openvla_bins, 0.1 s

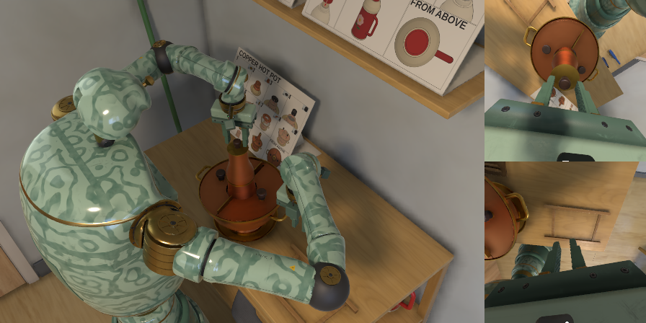R 150 162 1310, 8 69 72, 82 37 -44, 19. L -16 -59 1394, 6 69 72, -95 -18 25, 41. Base. Camera 1309, -7 -69 -72

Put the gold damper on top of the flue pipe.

128 128 128 128 128 128 43 121 117 128 128 128 128 94 128 128 128
